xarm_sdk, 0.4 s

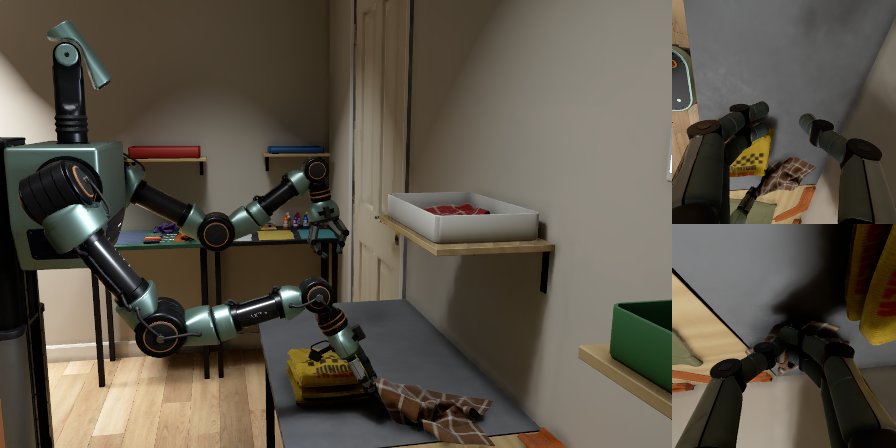R 665 -212 841, 49 -9 -87, 18 98 0, 0, tips 0 -6 146, 12 4 147, -12 5 147. L 662 237 1037, 19 -1 -98, 97 14 19, 31, tips 0 24 145, 12 -23 147, -12 -23 146. Base. Camera 361 -1375 1413, 19 97 -18, 98 -19 1
right.set_servo_cartesian([665.4, -211.7, 841.2, -180.0, 29.8, 169.4])
right.set_gripper_position(0)
right.move_thumb(0.0, -6.4, 145.7)
right.move_index(11.5, 4.0, 146.5)
right.move_middle(-11.5, 5.2, 147.3)
left.set_servo_cartesian([662.0, 236.8, 1036.7, 169.1, 2.0, 97.8])
left.set_gripper_position(206)
left.move_thumb(0.0, 24.5, 145.4)
left.move_index(11.5, -23.2, 146.6)
left.move_middle(-11.5, -23.1, 146.4)
base.move(0.0, 0.0, 0.0)

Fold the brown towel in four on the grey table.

right.set_servo_cartesian([665.9, -212.2, 841.2, -180.0, 29.8, 169.4])
right.move_thumb(0.0, 19.3, 129.9)
right.move_index(11.5, -15.6, 136.3)
right.move_middle(-11.5, -16.4, 135.9)
left.set_servo_cartesian([662.4, 236.2, 1036.6, 169.2, 2.0, 97.8])
left.set_gripper_position(207)
left.move_thumb(0.0, 24.7, 145.6)
left.move_index(11.5, -23.3, 146.5)
left.move_middle(-11.5, -23.9, 147.0)
base.move(-57.1, -12.2, -0.1)
